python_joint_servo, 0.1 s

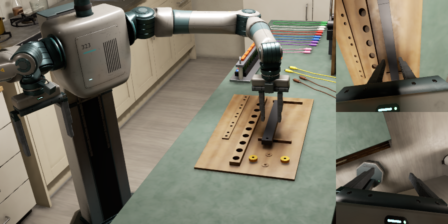R joints 125 70 -107 122 108 -97 51, 456 -393 268, 0 0 -100, 0 -100 0, 128. L joints 76 58 -79 97 -97 89 -18, 608 398 63, 1 -1 -100, 84 55 0, 49. Torso joints 707. Base. Camera 1668 -799 960, -73 50 -47, 61 78 -11
right.servo_j([2.178, 1.224, -1.867, 2.124, 1.887, -1.701, 0.891])
right.gripper.move(0.128)
left.servo_j([1.326, 1.014, -1.373, 1.701, -1.699, 1.556, -0.317])
left.gripper.move(0.049)
torso.move(0.707)
base.move(0.000, 0.000, 0.000)

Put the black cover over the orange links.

left.servo_j([1.287, 1.002, -1.385, 1.681, -1.725, 1.514, -0.324])
